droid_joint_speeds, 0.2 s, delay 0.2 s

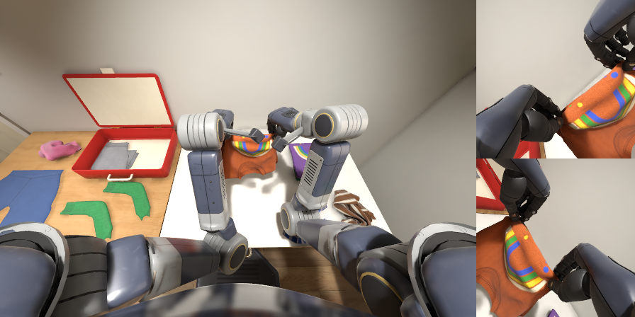R joints -10 35 4 123 11 -110 -17, 468 -117 1050, 24 0 -97, 86 47 21, 0, tips 15 43 124, 16 60 126, 3 55 125, -13 50 122, -28 53 110. L joints -63 43 37 119 -37 -96 -9, 467 35 1050, 24 0 -97, -96 13 -24, 0, tips 19 -48 122, 21 -61 128, 4 -49 124, -13 -47 122, -27 -49 109. Torso joints 579. Base. Head 0 54. Camera 106 -1 1430, 58 0 -81, 0 -100 0

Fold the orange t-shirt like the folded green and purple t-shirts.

[0.01, 0.13, -0.02, -0.32, -0.02, 0.19, -0.03, 1.00, 0.000, 0.000, 0.000, 0.000, 0.000, 0.000, 0.000, 0.000, 0.000, 0.000, 0.000, 0.000, 0.000, 0.000, 0.000, 0.19, 0.14, 0.08, -0.25, 0.11, 0.15, -0.11, 1.00, 0.000, 0.000, 0.000, 0.000, 0.000, 0.000, 0.000, 0.000, 0.000, 0.000, 0.000, 0.000, 0.000, 0.000, 0.000, -0.002, 0.000, 0.000, 0.00, 0.00, 0.00]
